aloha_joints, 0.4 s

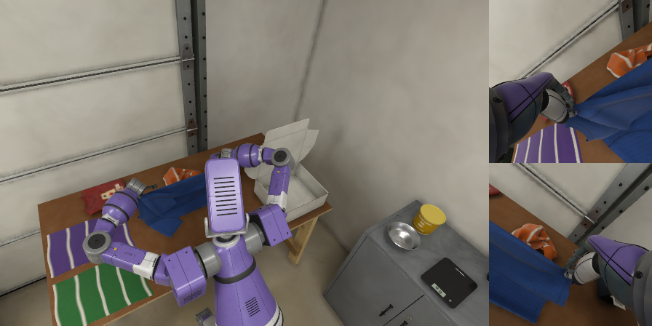R joints -26 137 44 99 76 -43 64, 616 -219 205, 4 -1 -100, 100 -1 4, 0, tips 17 45 123, 22 58 126, 3 53 124, -12 50 122. L joints 126 51 -95 99 63 -65 55, 617 208 205, 4 0 -100, -100 0 -4, 0, tips 17 -42 123, 22 -57 126, 5 -55 124, -12 -51 122. Torso joints 404. Base. Camera -402 301 1390, 58 -41 -70, -51 -86 8
[2.194, 0.888, -1.656, 1.722, 1.108, -1.128, 0.956, 0.00, 0.017, -0.042, 0.123, 0.022, -0.057, 0.126, 0.005, -0.055, 0.124, -0.012, -0.051, 0.122, -0.449, 2.396, 0.764, 1.726, 1.325, -0.755, 1.114, 0.00, 0.017, 0.045, 0.123, 0.022, 0.058, 0.126, 0.003, 0.053, 0.124, -0.012, 0.050, 0.122, 0.404, 0.000, 0.000, 0.000]

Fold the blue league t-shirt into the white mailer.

[2.115, 1.005, -1.673, 1.955, 0.817, -1.072, 1.174, 0.00, 0.021, -0.076, 0.104, 0.019, -0.033, 0.114, 0.005, -0.044, 0.119, -0.012, -0.051, 0.122, -0.474, 2.279, 0.743, 1.965, 0.839, -0.785, 1.502, 0.00, 0.021, 0.077, 0.103, 0.019, 0.033, 0.114, 0.004, 0.045, 0.120, -0.012, 0.050, 0.122, 0.404, 0.000, 0.000, 0.000]
